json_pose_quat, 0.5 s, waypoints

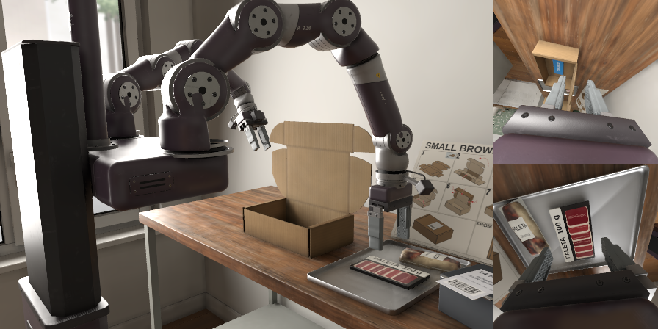R 467 -324 88, 0 0 -100, -100 0 0, 94. L 580 244 240, -4 -53 -85, 100 -1 -4, 38. Base. Camera -330 -828 411, 61 78 -16, 78 -62 -3
{"right": {"position": [0.467, -0.324, 0.088], "rotation": [0.000, 0.708, -0.707, 0.001], "gripper": 0.094}, "left": {"position": [0.580, 0.244, 0.240], "rotation": [0.182, 0.678, 0.680, -0.210], "gripper": 0.038}, "base": [0.000, 0.000, 0.000]}

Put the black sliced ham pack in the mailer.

{"right": {"position": [0.467, -0.325, 0.024], "rotation": [-0.043, 0.709, -0.703, 0.040]}, "left": {"position": [0.580, 0.243, 0.241]}}
